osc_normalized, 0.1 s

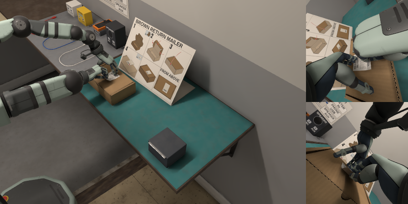R 628 7 959, 64 0 -77, 77 -2 64, 2, tips 13 30 105, 17 42 106, 3 45 105, -10 40 101. L 659 37 950, -10 13 -99, -64 75 16, 81, tips 12 10 103, 18 -89 104, 4 -89 105, -11 -90 102. Base. Camera 109 -967 1868, 46 53 -72, 76 -65 1

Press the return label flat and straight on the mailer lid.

[0.000, 0.000, 0.000, 0.000, 0.000, 0.000, 0.59, 0.000, -0.009, -0.005, 0.000, 0.013, 0.008, 0.000, 0.000, 0.000, 0.000, 0.031, 0.006, 0.000, 0.000, 0.000, 0.000, 0.000, 0.000, -1.00, 0.000, 0.000, 0.000, 0.000, 0.000, 0.000, 0.000, 0.000, 0.000, 0.000, 0.000, 0.000, 0.000, 0.000, 0.000]
